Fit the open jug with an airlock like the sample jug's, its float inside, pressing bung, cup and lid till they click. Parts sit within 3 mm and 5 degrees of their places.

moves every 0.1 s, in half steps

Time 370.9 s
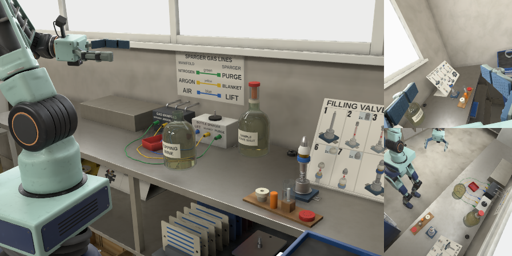C518 R449534543598507483482510402138e386480481

R500500500500500500460
R512510502499500502460
R532526506497500508460
R556544510498498514460
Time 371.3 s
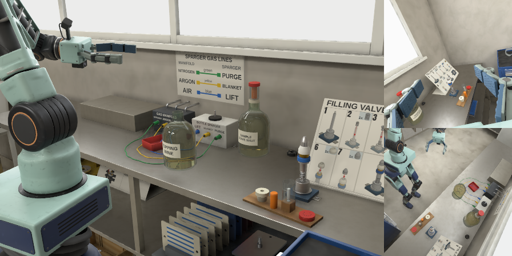C518 R453538544598510483482509402111e386480482

R574560512496498518460
R585570509496498520460
R586572507497496522463
R585572505498496525500
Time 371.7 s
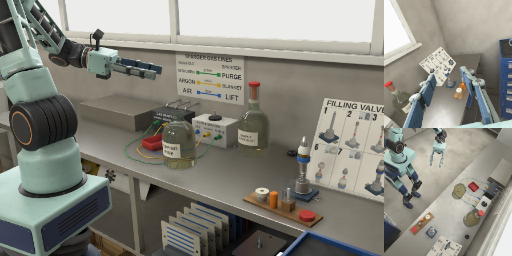C518 R472553546596524484483503402053e390480488

R586574501498496525500
R583574502497496522500
R585574498499496523500e522510537
R586574495500496525500
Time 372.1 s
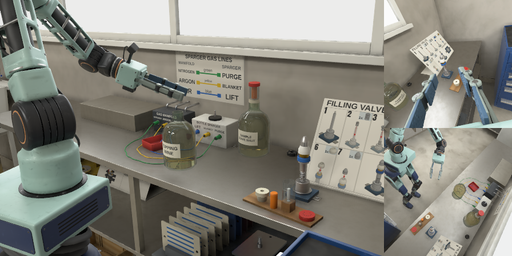C518 R491569545591539485484499401052e395482497

R583574491500496525500
R583576490501496523500
R582576489501496523500
R580576486502496526500
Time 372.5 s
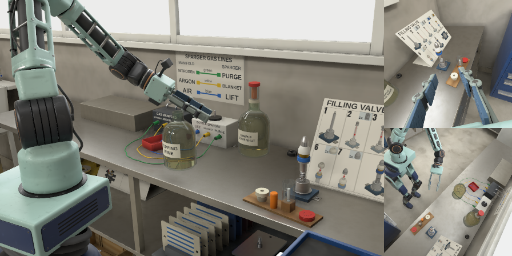C518 R509585543583554486486496401052e404486507

R579574484505496525500
R580576480505496525500
R580578480505496525500
R578576479506496525500
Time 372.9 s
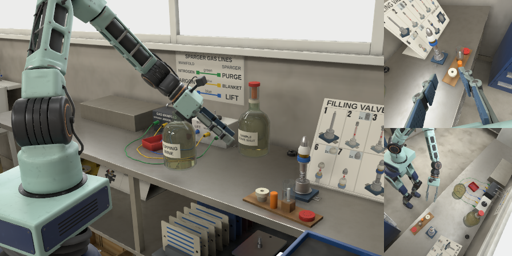C518 R527602538572569489488497401052e419490515

R577576477506496525500
R568564478508496521500
R552548483507496517500
R530528491505498510500
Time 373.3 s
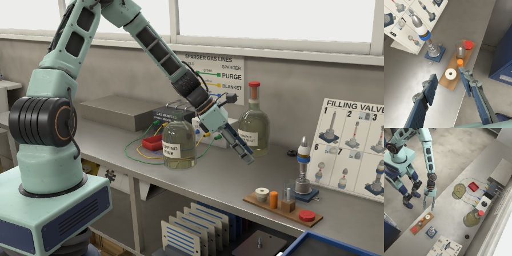C518 R540615534561579494490499400052e441493515

R512512496
hold
hold
R503502499
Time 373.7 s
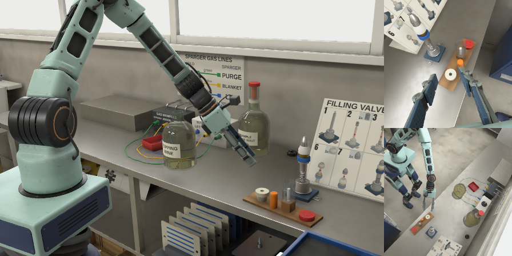C518 R541616534561579494490500400052e443494515

R508520501500498500500
R515540501
R521562499500496500500
R528576499500496500500
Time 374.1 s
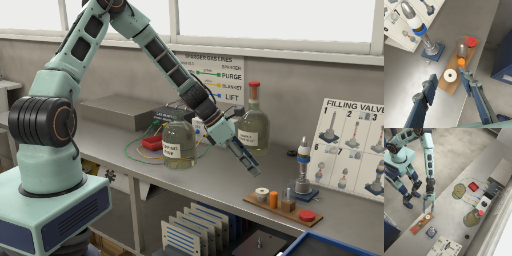C518 R544626533561579495492500400052e446501521

R527578501500496500500
R525574500
R521556501
R515536501
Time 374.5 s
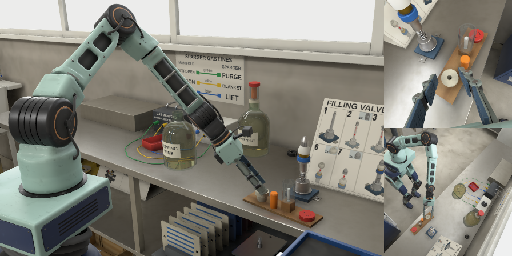C518 R549641533561580496494500400052e449516531

R507516498
R503504499500498500500
hold
hold
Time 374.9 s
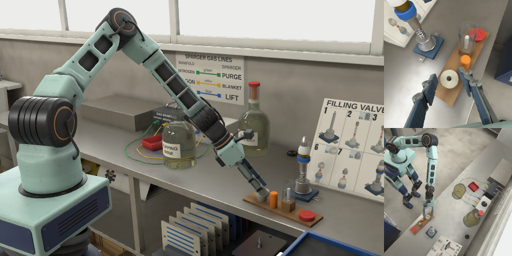C518 R550642533561580497495500400052e449519533

R500500500500500500482
hold
hold
hold
